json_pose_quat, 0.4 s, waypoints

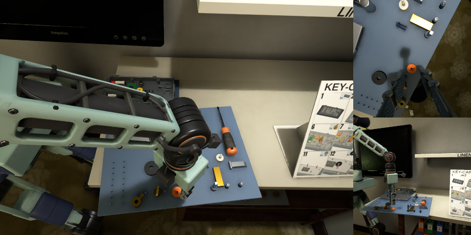R 496 -55 74, 0 0 -100, 83 -56 0, 38. Base. Camera 506 -229 613, -7 59 -81, 99 16 3
{"arm": {"position": [0.496, -0.055, 0.074], "rotation": [0.002, -0.883, -0.469, -0.002], "gripper": 0.038}, "base": [0.000, 0.000, 0.000]}

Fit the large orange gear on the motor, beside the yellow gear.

{"arm": {"position": [0.497, -0.051, 0.031], "rotation": [-0.002, -0.883, -0.469, -0.003]}}
